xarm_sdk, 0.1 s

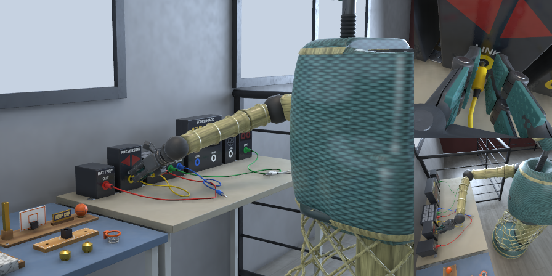R 833 200 67, 83 17 -53, 21 -98 0, 18. Base. Camera -850 1317 515, 74 -65 -15, -66 -75 0
arm.set_servo_cartesian([833.2, 200.4, 66.7, 179.9, -58.2, 12.0])
arm.set_gripper_position(139)
base.move(0.0, 0.0, 0.0)

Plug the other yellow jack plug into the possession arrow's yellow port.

arm.set_servo_cartesian([833.4, 200.3, 66.5, 180.2, -58.5, 11.7])
arm.set_gripper_position(217)
base.move(0.1, 0.0, 0.0)
